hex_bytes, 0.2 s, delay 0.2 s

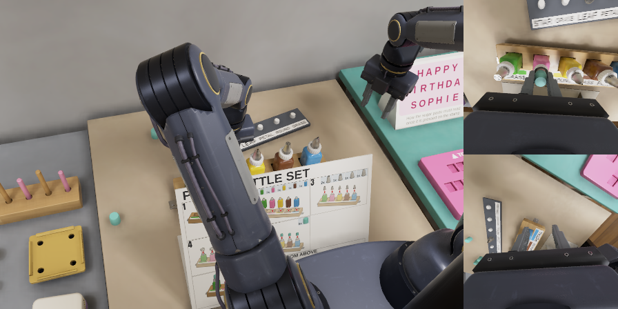R 390 720 741, 0 100 0, 73 0 -68, 47. L 31 818 647, 0 100 0, 96 0 28, 24. Base. Camera 951, 4 78 63, 100 -5 0

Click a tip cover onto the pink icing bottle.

80080080080080080092E8008017F8800800800AE2800800800
